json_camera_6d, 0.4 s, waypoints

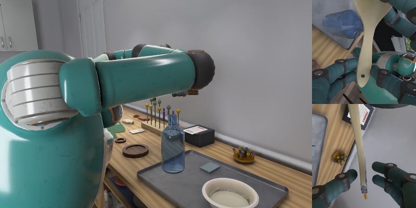R 111 -58 890, 69 50 53, 18 -82 54, 23, tips 0 -19 146, 12 21 147, -12 21 147. L 10 -58 928, -13 84 -53, -17 -55 -82, 15, tips 0 16 145, 12 -15 147, -12 -17 146. Base. Camera 447, -3 -98 -21
{"right": {"position": [0.111, -0.058, 0.890], "rotation": [-0.699, 0.275, 0.660, 0.182, -0.824, 0.537], "gripper": 0.023, "thumb": [0.000, -0.019, 0.146], "index": [0.012, 0.021, 0.147], "middle": [-0.012, 0.021, 0.147]}, "left": {"position": [0.010, -0.058, 0.928], "rotation": [0.977, 0.017, -0.212, -0.169, -0.547, -0.820], "gripper": 0.015, "thumb": [0.000, 0.016, 0.145], "index": [0.012, -0.015, 0.147], "middle": [-0.012, -0.017, 0.146]}, "base": [0.000, 0.000, 0.000]}

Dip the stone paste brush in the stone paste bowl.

{"right": {"position": [0.111, -0.058, 0.890], "rotation": [-0.699, 0.275, 0.660, 0.182, -0.824, 0.537], "gripper": 0.006, "thumb": [0.000, -0.010, 0.146], "index": [0.012, 0.013, 0.147], "middle": [-0.012, 0.013, 0.147]}, "left": {"position": [0.010, -0.058, 0.928], "rotation": [0.977, 0.016, -0.213, -0.169, -0.547, -0.820], "gripper": 0.000, "thumb": [0.000, 0.003, 0.140], "index": [0.012, -0.003, 0.142], "middle": [-0.012, -0.007, 0.142]}, "base": [0.000, 0.000, 0.000]}
